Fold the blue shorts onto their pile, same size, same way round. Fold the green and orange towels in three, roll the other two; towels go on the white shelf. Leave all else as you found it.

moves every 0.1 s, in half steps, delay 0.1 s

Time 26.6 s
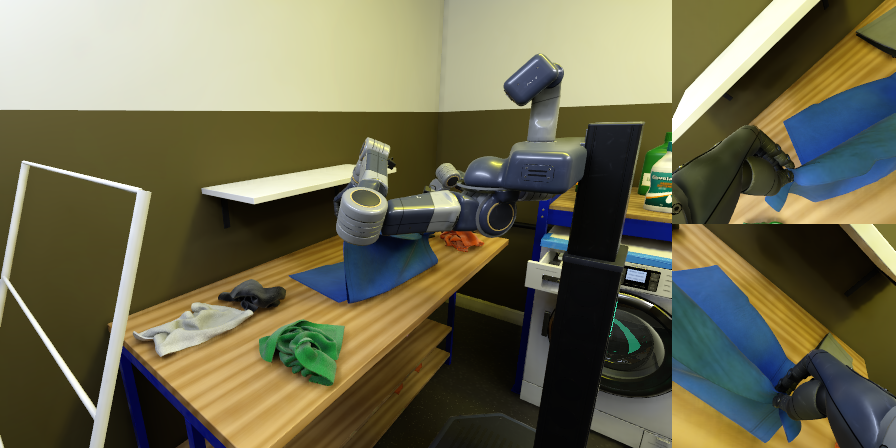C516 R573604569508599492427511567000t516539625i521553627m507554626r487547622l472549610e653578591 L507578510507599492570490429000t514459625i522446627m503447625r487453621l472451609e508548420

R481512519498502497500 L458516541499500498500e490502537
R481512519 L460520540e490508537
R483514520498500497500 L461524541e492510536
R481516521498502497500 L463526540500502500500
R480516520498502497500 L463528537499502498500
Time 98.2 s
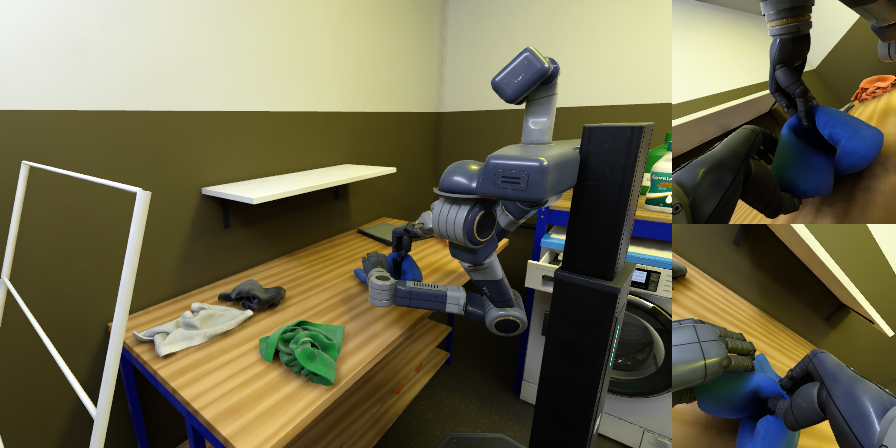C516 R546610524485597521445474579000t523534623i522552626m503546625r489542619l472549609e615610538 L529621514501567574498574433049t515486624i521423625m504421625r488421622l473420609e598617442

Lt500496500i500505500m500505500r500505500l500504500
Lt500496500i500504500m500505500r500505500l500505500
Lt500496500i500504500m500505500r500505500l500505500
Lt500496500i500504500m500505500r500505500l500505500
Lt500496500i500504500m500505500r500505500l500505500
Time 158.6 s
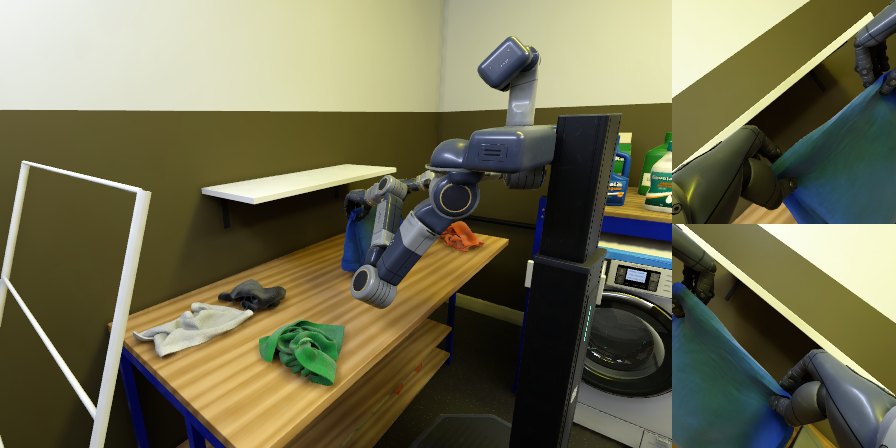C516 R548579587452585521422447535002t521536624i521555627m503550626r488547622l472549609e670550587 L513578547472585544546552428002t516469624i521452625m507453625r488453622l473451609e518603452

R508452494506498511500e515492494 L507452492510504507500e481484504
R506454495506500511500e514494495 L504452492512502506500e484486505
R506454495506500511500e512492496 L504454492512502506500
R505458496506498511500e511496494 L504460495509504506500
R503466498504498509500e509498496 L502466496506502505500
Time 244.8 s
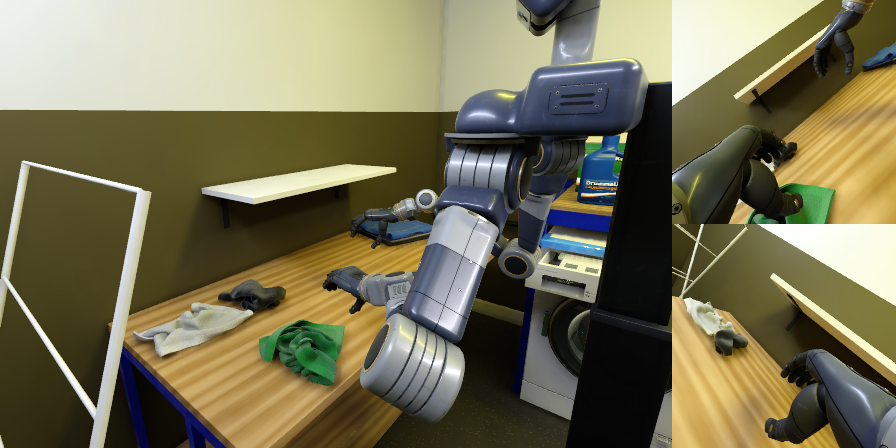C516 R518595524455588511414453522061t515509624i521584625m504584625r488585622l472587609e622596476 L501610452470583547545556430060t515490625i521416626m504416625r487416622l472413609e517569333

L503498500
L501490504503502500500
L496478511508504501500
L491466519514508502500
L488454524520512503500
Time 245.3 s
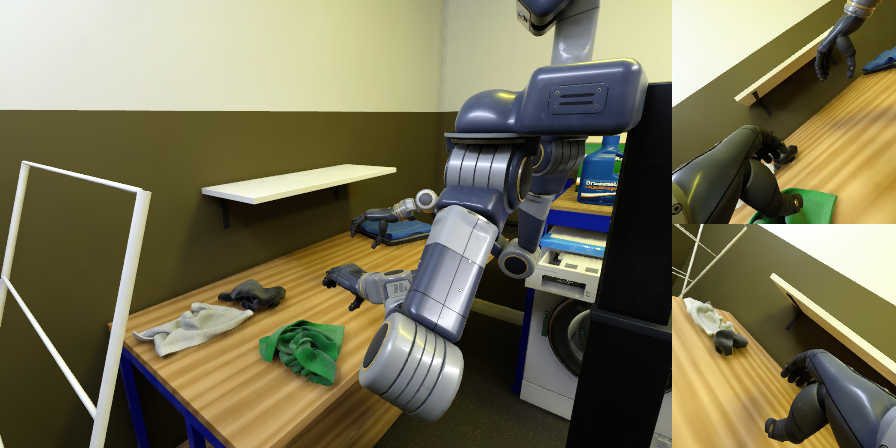C516 R518595524455588511415453523061t515509624i521584625m504584625r488585622l472587609e622596476 L500607454470581551543559432060t515490625i521416626m504416625r487416622l472413609e517569333

L489444528521516505500
L490438527522518506500e498500501
L492432526522522506500
L493432520518526504500
L495438514512528506500e503502500
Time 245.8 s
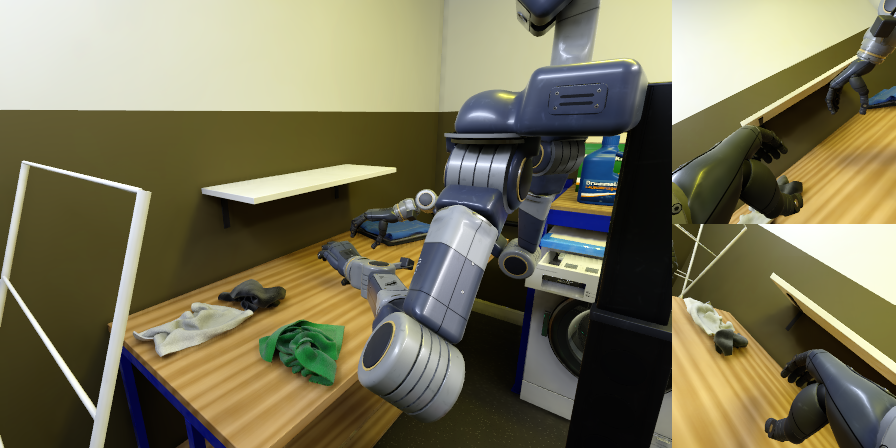C516 R518595524455588511415453523061t515509624i521584625m504584625r488585622l472587609e622596476 L497590462478568570529573438060t515490625i521416626m504416625r487416622l472413609e517569332

L494446505505528506500
L490456497496526505500e504504502
L485468486488524504500e504506502
L478482474480518503500e502506503
L467494462473510500500e500504503
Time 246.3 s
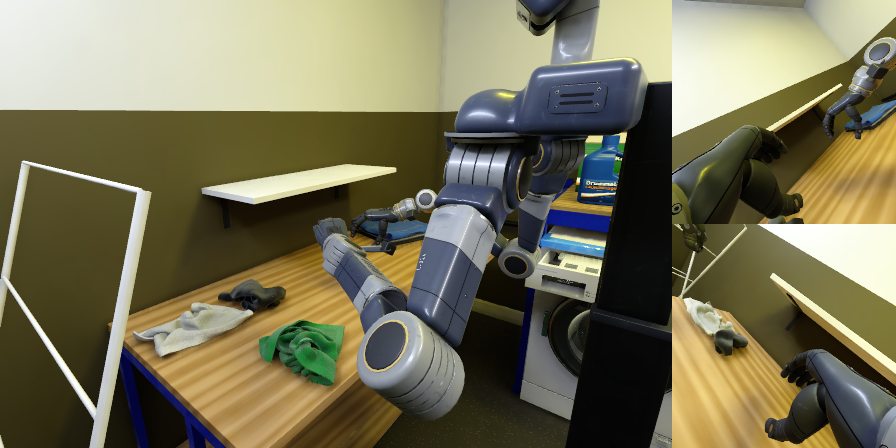C516 R518595524455588511415453523061t515509624i521584625m504584625r488585622l472587609e622596476 L494578462493570571510571431060t515490625i521416626m504416625r487416622l472413609e517569332

L456502451466502498500e498502504
L448504439462494496500e498502504
L440506430461484494500e496500505
L436506423460476493500e495498504
L437502418463470490500e494498505
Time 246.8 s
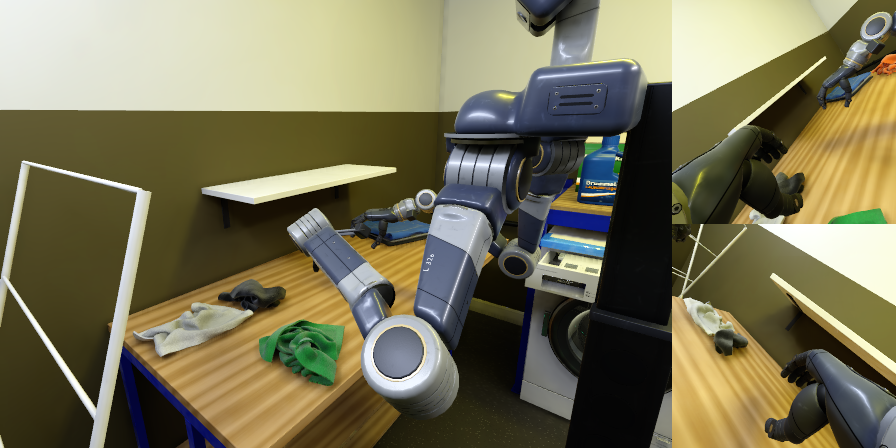C516 R518595524455588511415453523061t515509624i521584625m504584625r488585622l472587609e622596476 L478580444493590543517544412060t515490625i521416626m504416625r487416622l472413609e517569333

L441496417467466489500e494500505
L448494419471464491500e494500505
L456492423476464491500e494498502
L466490431481466491500e494498502
L474490442485472494500e495498504
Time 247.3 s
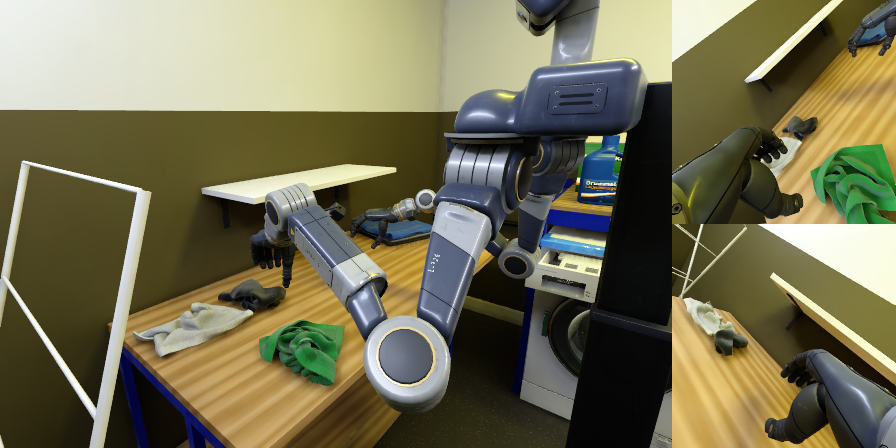C516 R518595524455588511414453523061t515509624i521584625m504584625r488585622l472587609e622596476 L463579421493599515549517415060t515490625i521416626m504416625r487416622l472413609e516569334

L482492456489478496500e495498504
L490494470492486496500e496498501
L496496485496492498500
hold
hold
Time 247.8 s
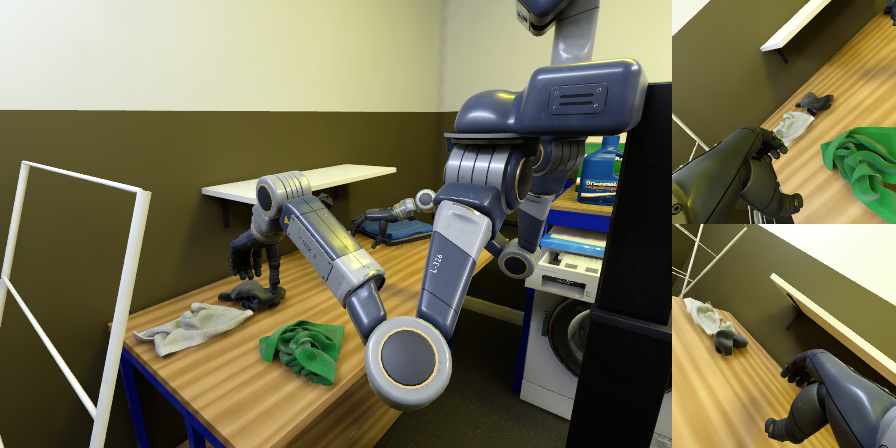C516 R518595524455588511414453523061t515509624i521584625m504584625r488585622l472587609e622596476 L458578412495600507563509423060t515490625i521416626m504416625r487416622l472413609e516569334

hold
hold
L504498499
L507496500
hold
L504498499
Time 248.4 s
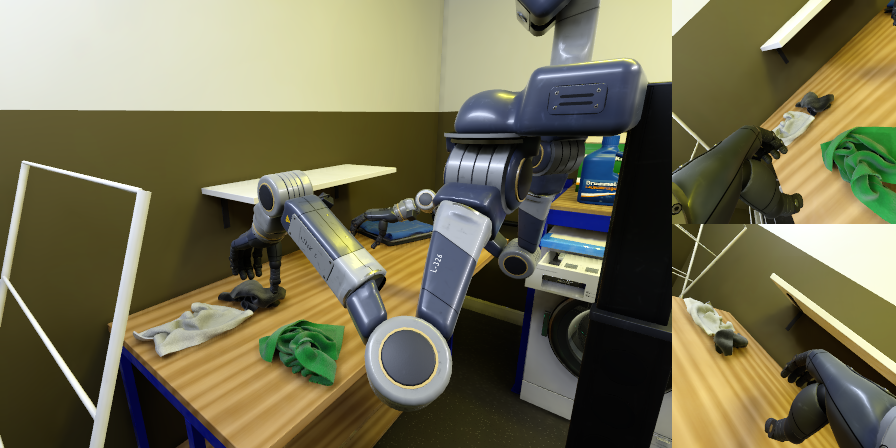C516 R518595524455588511414453523061t515509624i521584625m504584625r488585622l472587609e622596476 L459577412495600507563509423060t515490625i521416626m504416625r487416622l472413609e516569334

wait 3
R499496496501498502500
R494492489502496503500
R489486481505492506500
R482482476508488511500
R476476468511486514500
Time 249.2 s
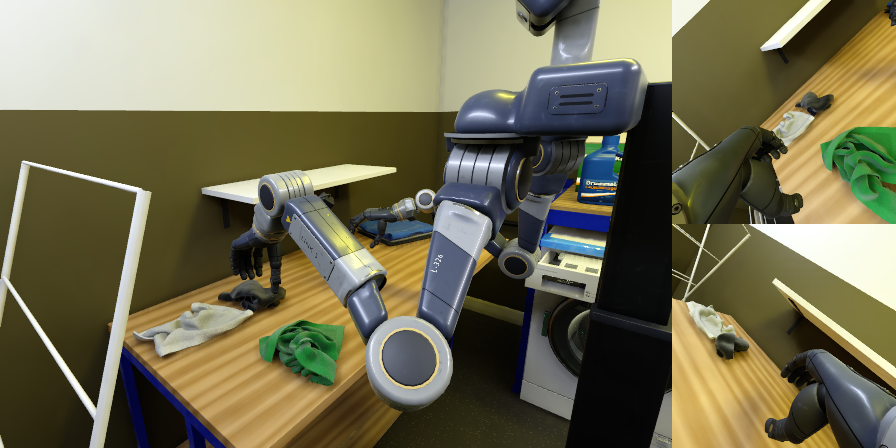C516 R515593521451586512415450517061t515509624i521584625m504584625r488585622l472587609e622596476 L459577412495600507563509422060t515490625i521416626m504416625r487416622l472413609e516569334

R472470459510484517500
R468462449513480520500
R468456444515480524500
R468450439516480528500
R468446434515480531500
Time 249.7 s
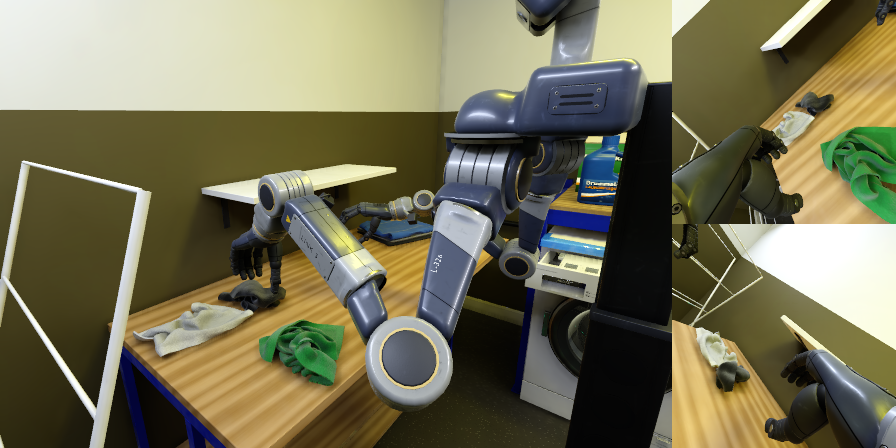C516 R505583508434574512425434496061t515509624i521584625m504584625r488585622l472587609e621596475 L459577412495600507563509422060t515490625i521416626m504416625r487416622l472413609e516569334

R472440431515484534500
R476436431515486536500
R480434433513490538500
R484434437510494537500
R490436443508500534500
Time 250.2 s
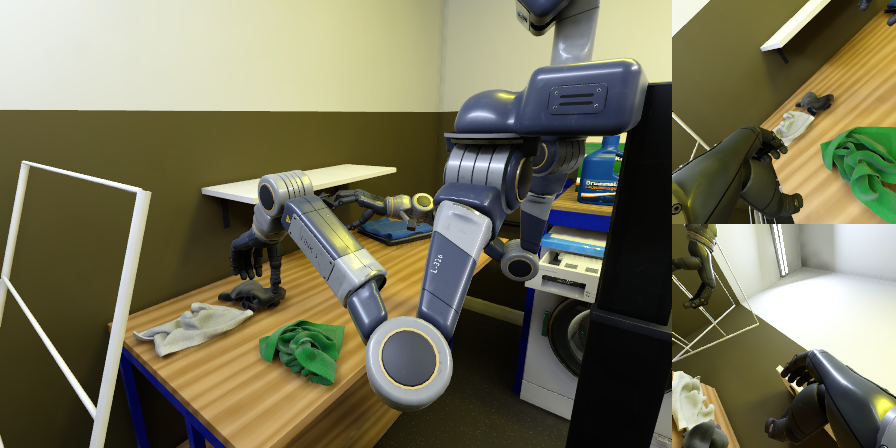C516 R497565489412546511452415477061t515509624i521584625m504584625r488585622l472587609e621596474 L459577412495600507563509422060t515490625i521416626m504416625r487416622l472413609e516569334

R494442452504506532500e498498504
R497450462500510527500e498498507
R498462477496512518500e493498508
R496474485493514510500e490498513
R492488496491516502500e487496517
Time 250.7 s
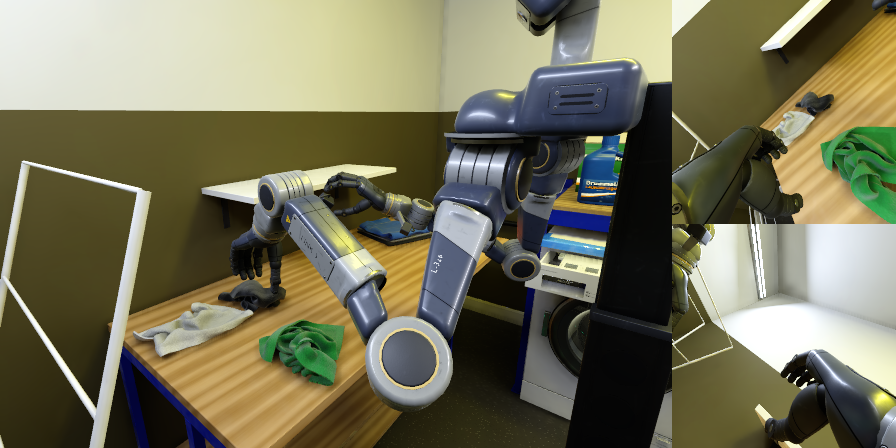C516 R494551479405525518472406479061t515509624i521584625m504584625r488585622l472587609e620596475 L459577412495600507563509422060t515490625i521416626m504416625r487416622l472413609e516569334

R489502506491516494500e487492522
R488516514488514487500e484490529
R487524522487510482500e482490533
R483532525489508478500e481486539
R483538525490506473500e479480543
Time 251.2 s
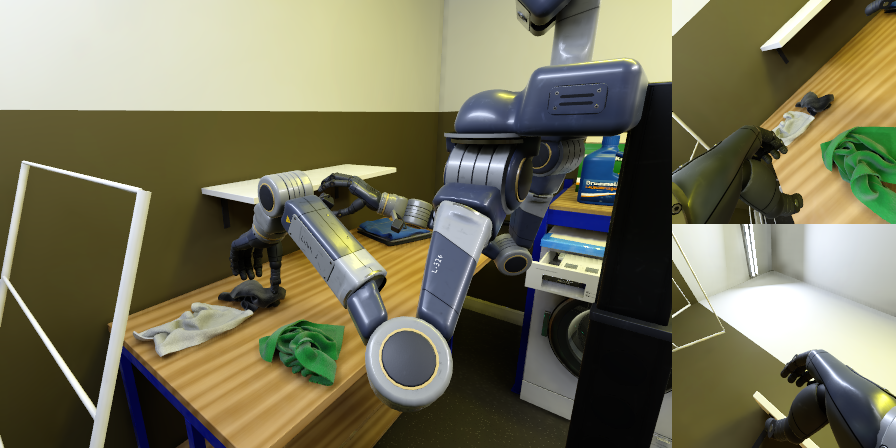C516 R490555483411537527460409493061t515509624i521584625m504584625r488585622l472587609e615593483 L459577412495600507563509423060t515490625i521416626m504416625r487416622l472413609e516569334

R486542528490504470500e482478546
R489546523491500467500e483476547
R494548519492498466500e483474547
R500548513494496465500e484472546
R504550509493494463500e483470545
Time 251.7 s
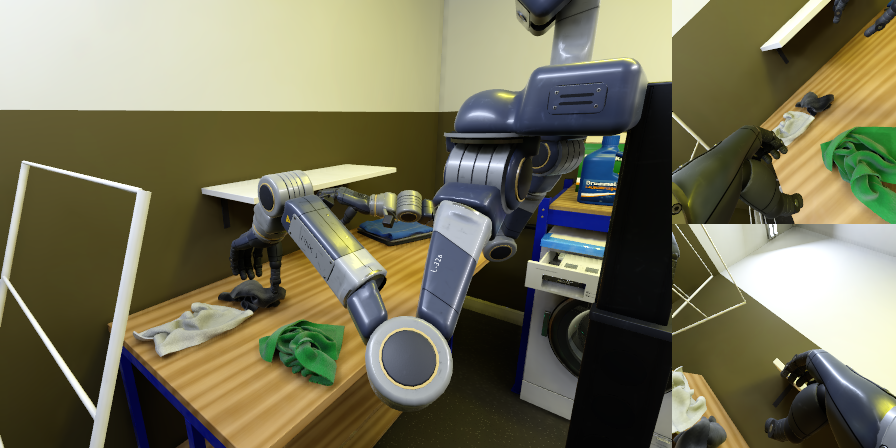C516 R487569489427564524434425501061t515509624i521584625m504584625r488585622l472587609e611587496 L459577412495600507563509422060t515490625i521416626m504416625r487416622l472413609e516569334

R510550503494490462500e485468544
R516548498497488462500e488468541
R521546495497486462500e489468538
R526542491495484464500e490468537
R530536490497482465500e492468536
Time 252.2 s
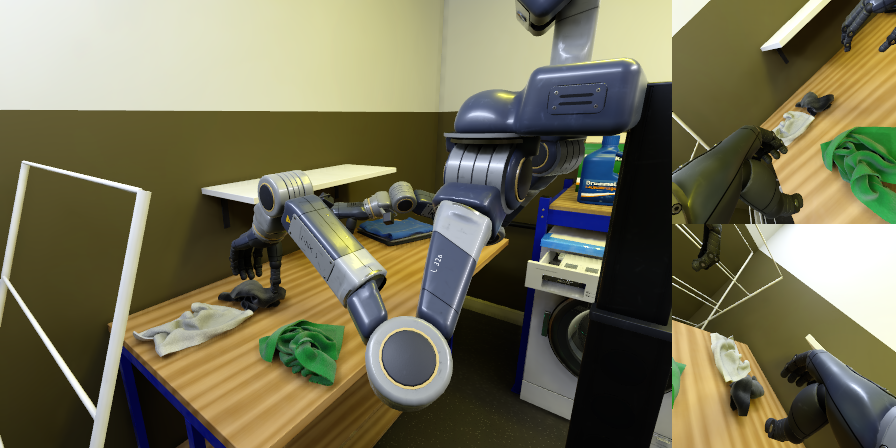C516 R491584488453587515412453495061t515509624i521584625m504584625r488585622l472587609e608578506 L459577412495600507563509422060t515490625i521416626m504416625r487416622l472413609e516569334

R533532488498482467500
R536526488497482470500
R538522487497480472500
R538518487497480475500
R536512488496482478500e495472521
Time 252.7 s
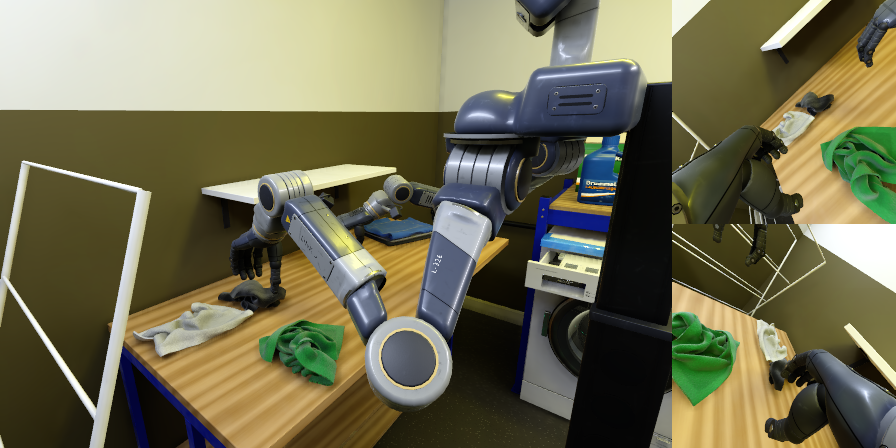C516 R501592485478597507404480479061t515509624i521584625m504584625r488585622l472587609e607571514 L459577412495600507563509422060t515490625i521416626m504416625r487416622l472413609e516569334

R534508489496484478500e495472521
R533506491496484481500e495476516
R528504491496486485500e498482514
R525502494497488490500e498484511
R521500495497490490500
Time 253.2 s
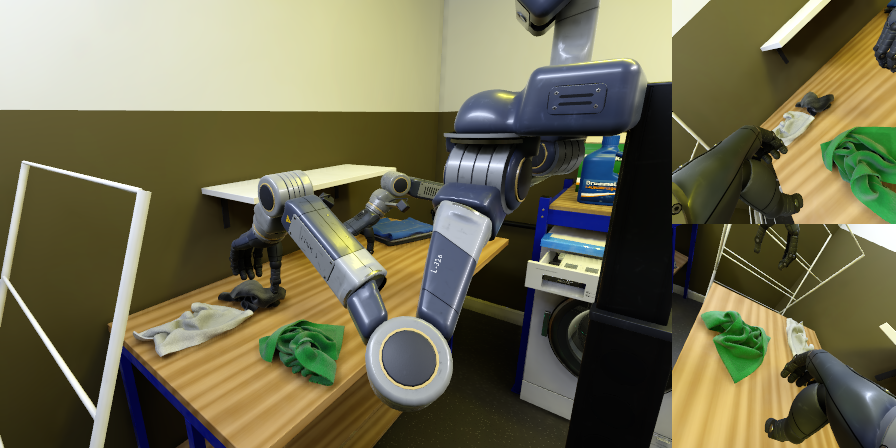C516 R510595482495600502407496465061t515509624i521584625m504584625r488585622l472587609e607565518 L459577412495600507563509423060t515490625i521416626m504416625r487416622l472413609e516569334

R516500495498492491500
R512500496499494496500
R509498498499498498500
R504498499
hold
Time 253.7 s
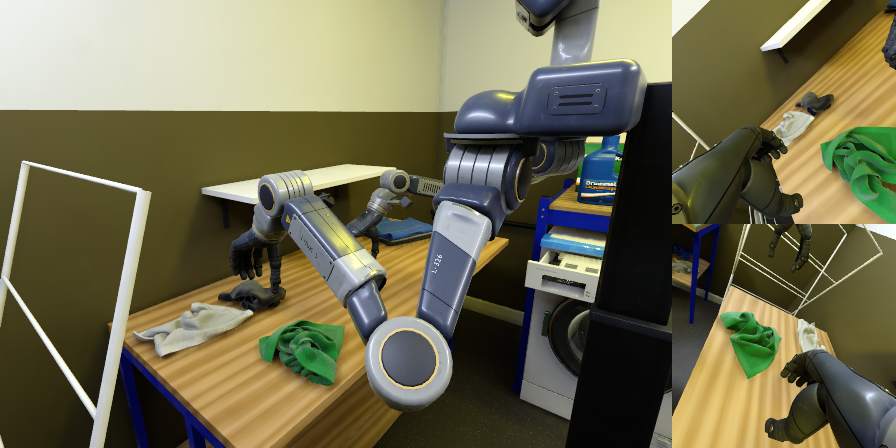C516 R513595481500600500408500460061t515509624i521584625m504584625r488585622l472587609e606564519 L459577412495600507563509422060t515490625i521416626m504416625r487416622l472413609e516569334

hold
R502500499t500501500i500499500m500499500r500499500
R497504492500498500500t500505500i500495500m500495500r500495500l500496500
R490512483500494500500
R482520476498492501500t500505500i500495500m500495500r500495500l500496500
R477526469500490503500t501500500i500499500m500499500r500497500l500497500
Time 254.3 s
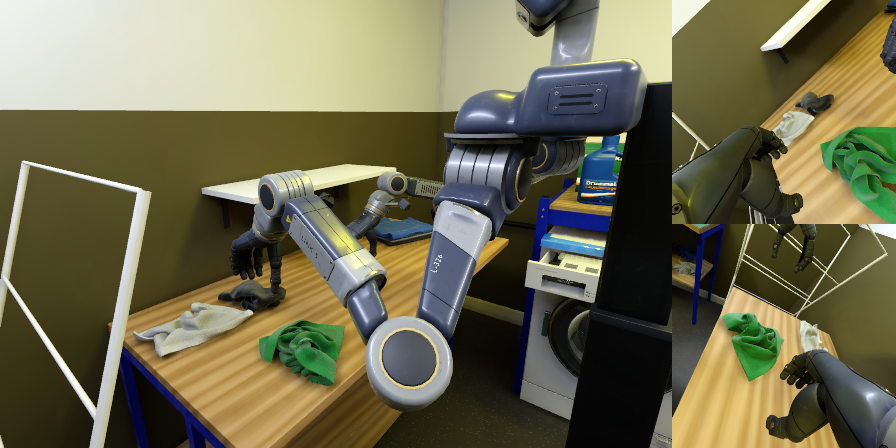C516 R510598478500600499410500456051t515514624i521579625m504579625r488580622l472582609e603565517 L459577412495600507563509422060t515490625i521416626m504416625r487416622l472413609e516569334

R476530468500488503500t501508499i500496500m500498499e474502489
R476532468498486504500t500502500i500499500m500499500
R477536469498486504500t500510499i500495500m500496500
R479538471500488503500t499498500i500500501m500500501
R481540474500488503500i500501500
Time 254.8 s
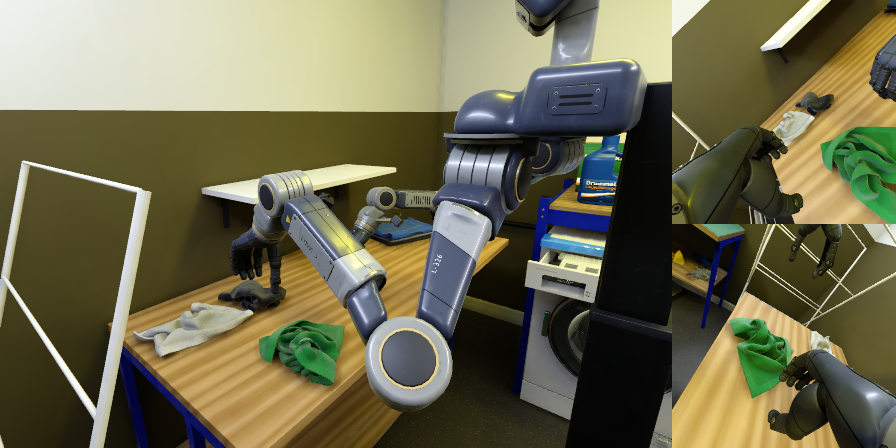C516 R503608469498600499416497446040t515521624i521575625m504576625r488578622l472580609e596567513 L459577412495600507563509422060t515490625i521416626m504416625r487416622l472413609e516569334

R482540476498488504500m500501500
R485540479498488504500
R487542482497488502500
R486546485498488501500
R488548487500490503500
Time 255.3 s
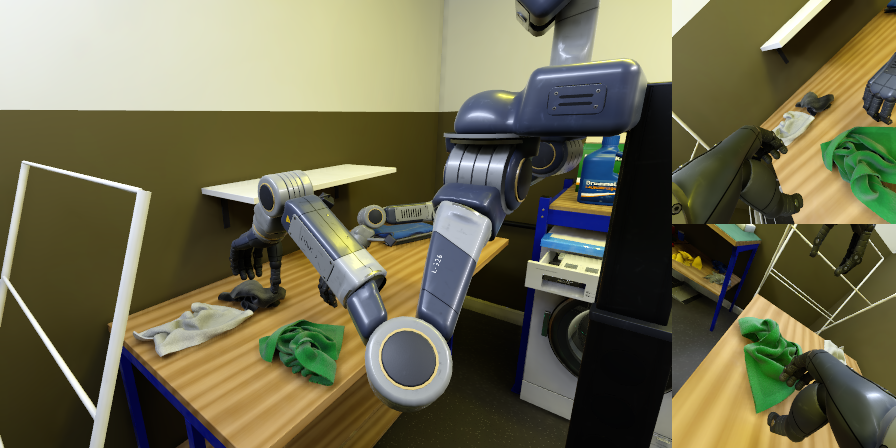C516 R497620463496600496423495436046t515516624i521577625m504577625r488578622l472580609e591570507 L459577412495600507563509422060t515490625i521416626m504416625r487416622l472413609e516569334

R492550489500492503500e489510481
R497550492498492504500e491510484
R500550497
R503544500
R503534500500500500500
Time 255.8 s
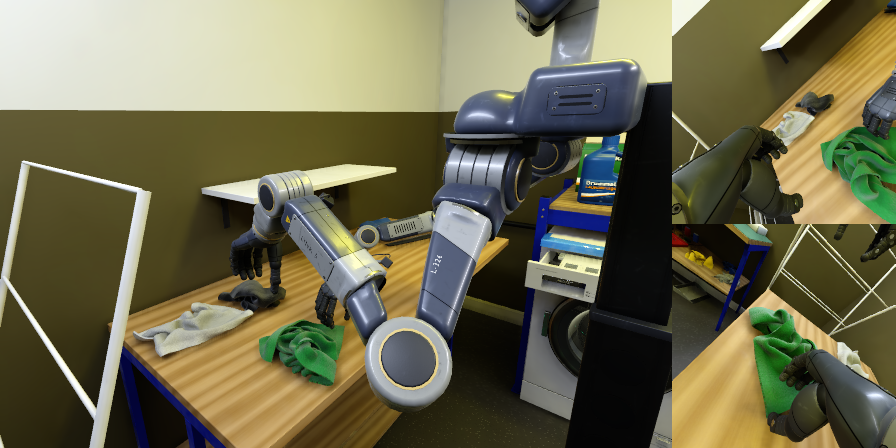C516 R496634462495600495427493432046t515516624i521577625m504577625r488578622l472580609e590574502 L459577412495600507563509422060t515490625i521416626m504416625r487416622l472413609e516569334

R503526500
R503512500
hold
Rt500501501
hold
Rt500504500i500496500m500496500r500496500l500497500
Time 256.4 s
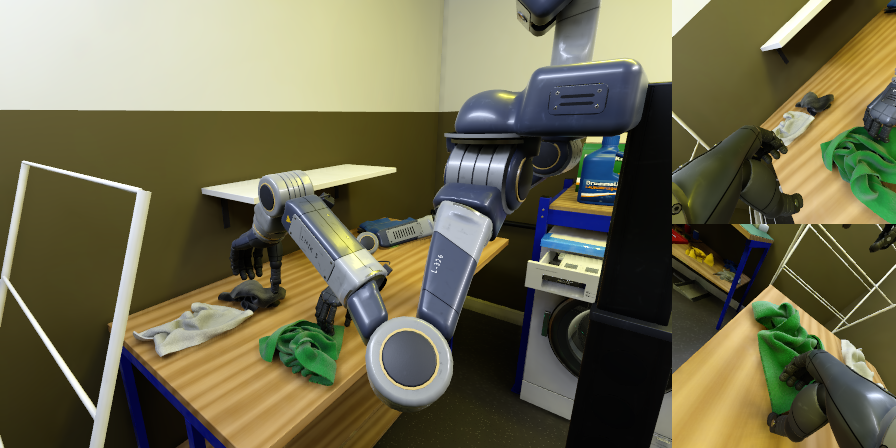C516 R496636462495600495427493432046t515516624i521577625m504577625r488578622l472580609e589574501 L459577412495600507563509422060t515490625i521416626m504416625r487416622l472413609e516569334

Rt500505500m500495500r500495500l500496500
Ri500496500m500495500r500495500l500496500
Rt500505500i500496500m500495500r500495500l500496500
Rt500505500i500496500m500495500r500495500l500496500
R503506498t500506500i500496500m500495500r500495500l500496500
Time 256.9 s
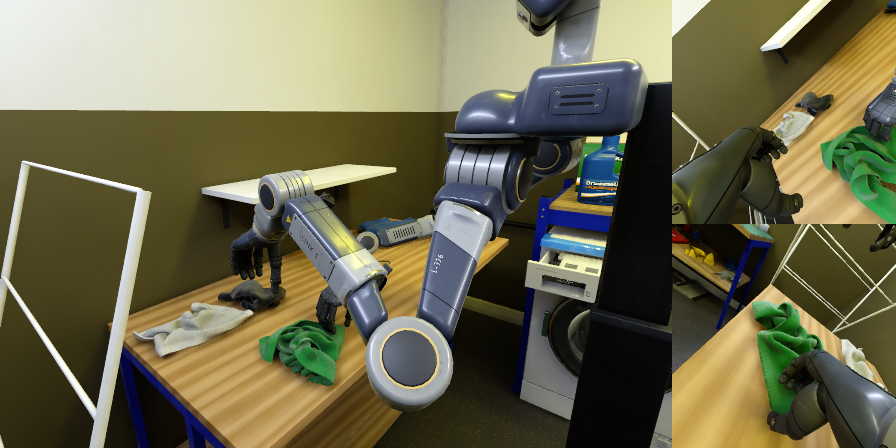C516 R496636462495600496427494432038t515517625i521571625m504569625r488570622l472574609e589574501 L459577412495600507563509422060t515490625i521416626m504416625r487416622l472413609e516569334

Ri500496500m500495500r500495500l500495500
Rt500507500i500496500m500495500r500495500l500495500
Rt500508500i500496500m500495500r500495500l500495500
Rt500508499i500496500m500495500r500495500l500494500
Rt500509499i500496500m500494500r500495500l500494500
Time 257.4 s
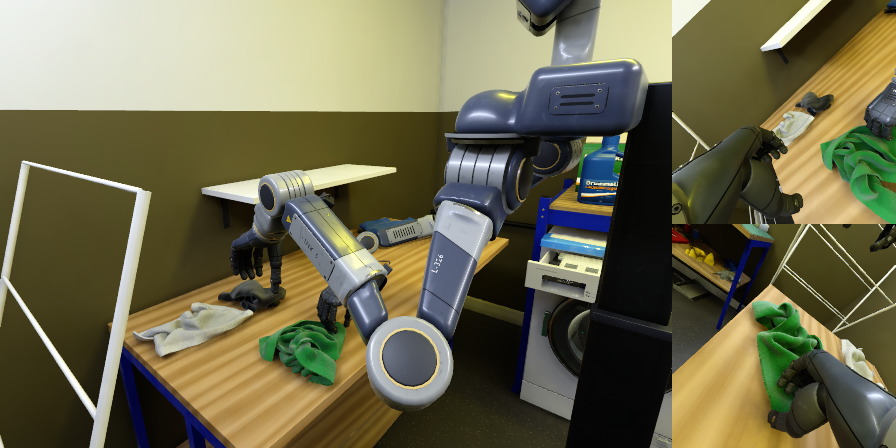C516 R496636462495600496427494432028t515520625i521565625m504562626r488562622l472566610e589574501 L459577412495600507563509422060t515490625i521416626m504416625r487416622l472413609e516569334

Rt500509499i500496500m500494499r500495500l500494500
Ri500496500m500494500r500494500l500494500
Rt500506500i500495500m500495500r500494500l500494500
Rt501506500i500495500m500495500r500494500l501494500
Rt501506500i500495500m500495500r500494500l501494500
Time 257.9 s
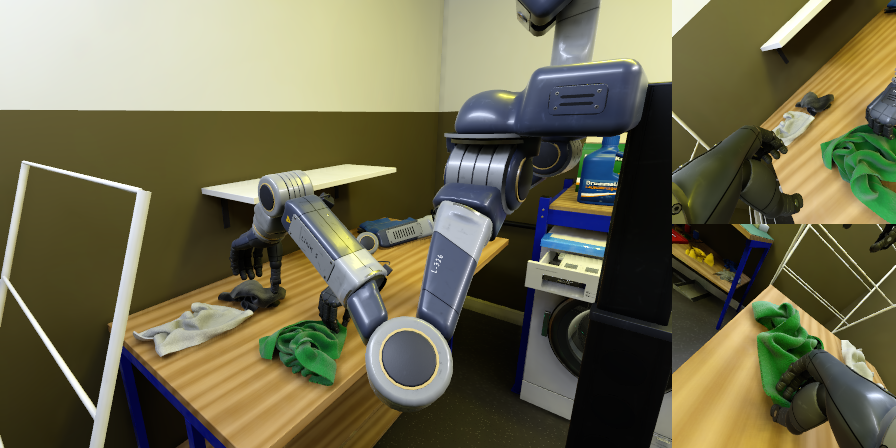C516 R496637462495600495427493432013t515528625i521558625m504554625r488553622l472556610e589574501 L459577412495600507563509423060t515490625i521416626m504416625r487416622l472413609e516569334

Rt500507500i500495500m500495500r500494500l500494500
Rt500507500i500495500m500495500l500495499
Rt500508500i500494500m500496500
Rt500509499i500494499
Rt501507499i500496499m500498499
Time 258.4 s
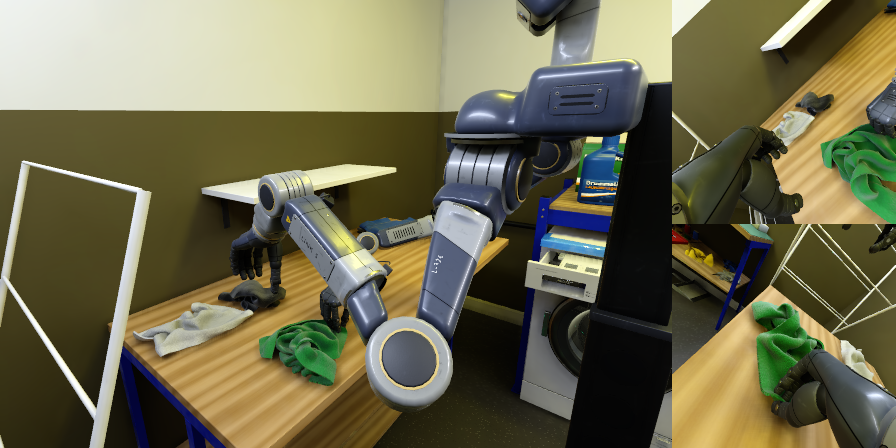C516 R496636461495600495427493432004t515532626i521553626m504549626r487547622l472549609e590575501 L459577412495600507563509423060t515490625i521416626m504416625r487416622l472413609e516569334

Rt502518495i499491497m501494498
Rt503528489i499486494m501491495
Rt504535485i498481492m501489495
Ri498482492
hold
R504506502t504535485
Rm502490494
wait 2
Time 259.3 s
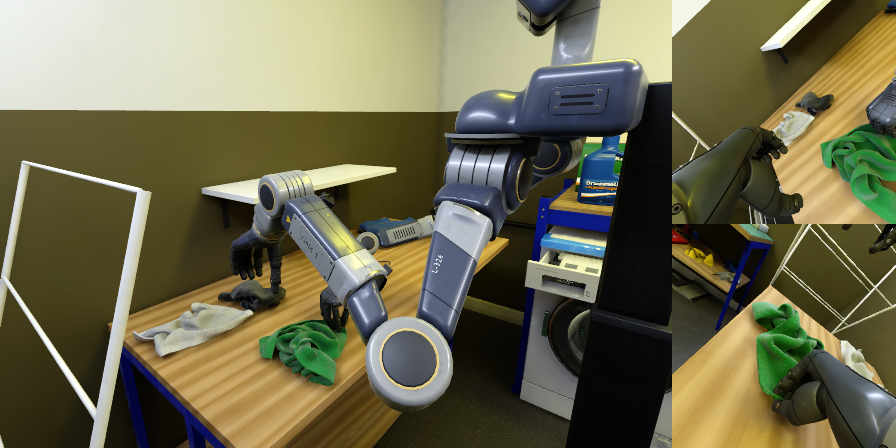C516 R495636462494600495427493432002t515534626i521552626m505549626r487547622l472549609e590575501 L459577412495600507563509422060t515490625i521416626m504416625r487416622l472413609e516569334

hold
hold
R504492499 Lt500505500i500495500m500495500r500495500l501499500
R503476498498502501500 L503498500501502502500t500510500i500490500m500490500r500489500l501494499
R501454494497504502500 L503498500m500491500
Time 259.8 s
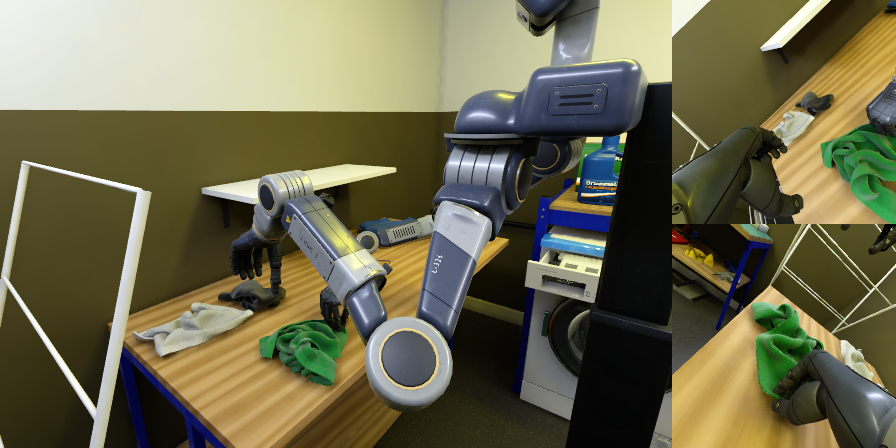C516 R495634461494600495427492432002t515534626i521552626m506550626r487548622l472549609e590574502 L459577412494600507562509422070t515495625i521411626m504411625r487410622l473410609e516569334

R501438494497506502500 L504498499501502502500l500496499
R500430497498506504500e504480522 L503498498501502502500l499497499
R503426498496504505500e502478523 L503498498501502502500
R503426500495504504500 L503500500502504503500
R503428500495506504500 L504500502502504503500
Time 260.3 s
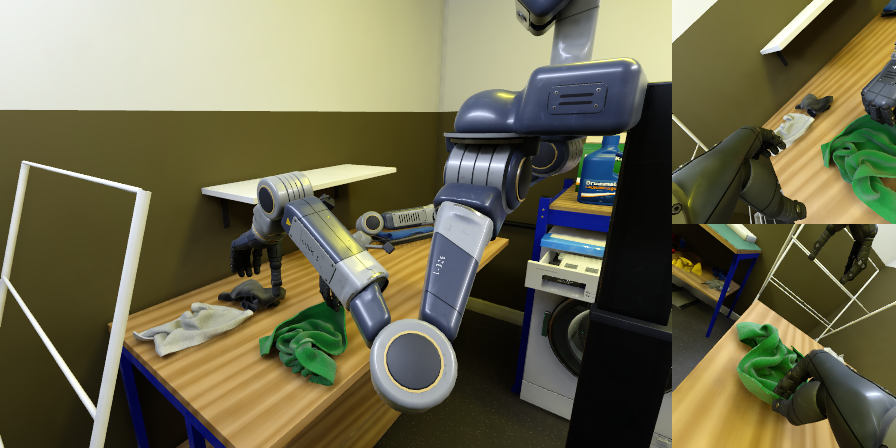C516 R495616460490599492424487436002t515534626i521552626m506550626r487548622l472549609e592570507 L459577412493599509560511421080t515500625i521406626m504406625r487405622l472405607e518570333

R504426502496508505500 L504500502505504504500
R507426502496510505500 L506500501506506505500
R508426507496512505500e510484520 L508500504506508505500
R509426508496512508500e510482520 L512500509506508505500
R511426512496512508500m499488494r500499499e511484519 L513504510508508504500
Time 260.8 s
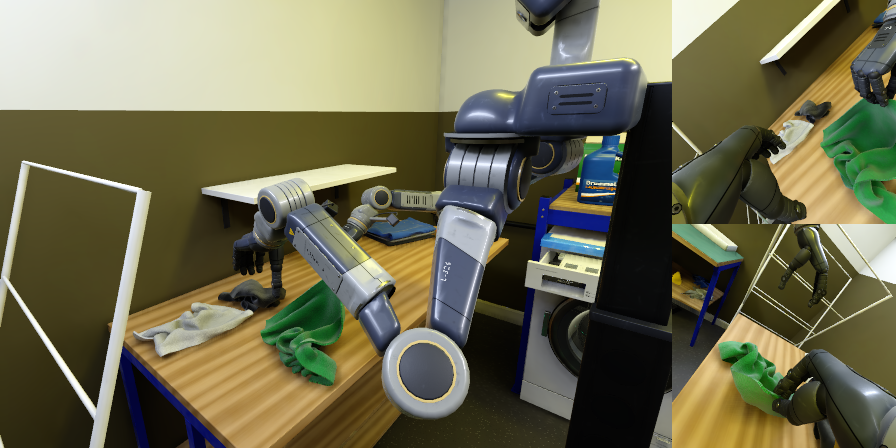C516 R496595462484598490419481445002t514534625i521552626m506550627r487548622l472549609e594566512 L460578413490598515555518418080t515500625i521406626m504406625r487405622l472405607e521573334

R514426515495512506500e510486517 L514504512508508504500
R515426516495512506500e510484517 L515504514506508505500
R515428516495512506500 L517504513506508505500
R515430516498512507500 L517504513508508504500
R516430518498512507500 L518504514508508504500
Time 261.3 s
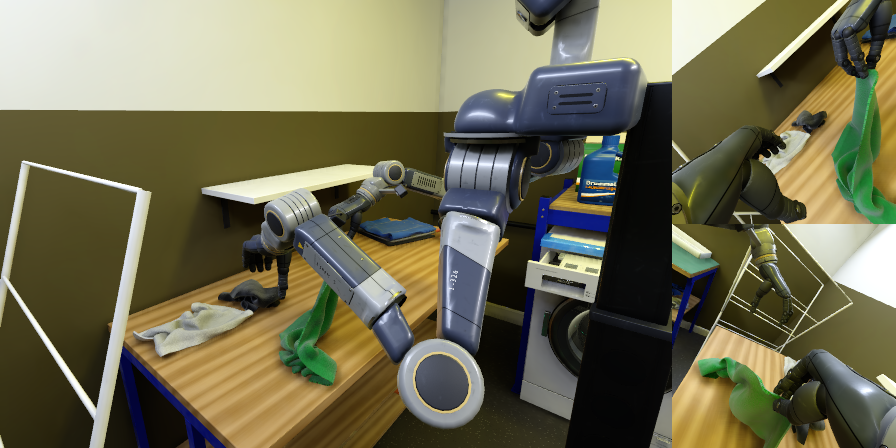C516 R499575466476596488414473456002t514535625i521552626m504551627r487547621l472549609e597562517 L463579417487596523547526416080t515500625i521406626m504406625r487405622l472405607e527578336

R519430519495512506500 L518504514508508504500
R517432520495512506500e509478518 L518502514508508504500
R520434520499512506500 L520502513508508504500
R521434522499512506500 L520502513508508504500
R522434523498514504500 L520502513508510504500
